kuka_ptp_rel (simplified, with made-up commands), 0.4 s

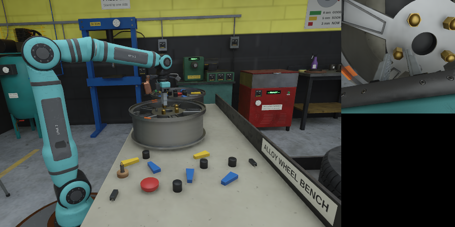R joints 23 -6 107 0 79 -161, 550 -208 175, 0 0 -100, -67 -74 0, 32. Base. Camera -382 -809 435, 82 49 -28, 51 -86 -3

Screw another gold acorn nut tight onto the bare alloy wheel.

PTP_REL {A1 0.00, A2 0.09, A3 0.77, A4 0.00, A5 -0.86, A6 0.00}
